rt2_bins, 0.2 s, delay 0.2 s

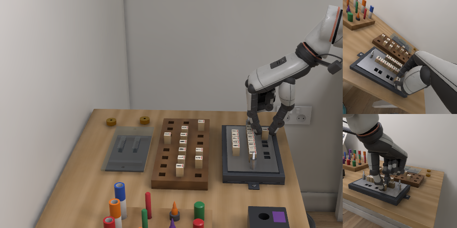R 259 -410 55, 3 -2 -100, 92 -38 4, 2, tips 21 50 176, 23 82 179, 9 64 89, -14 60 80, -31 59 72. Base. Camera 781 586 642, -25 -86 -44, -96 28 -2

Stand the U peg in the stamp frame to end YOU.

0 128 128 128 128 128 128 255 128 126 129 128 130 129 128 128 128 128 128 128 128 128 128 128 128 128
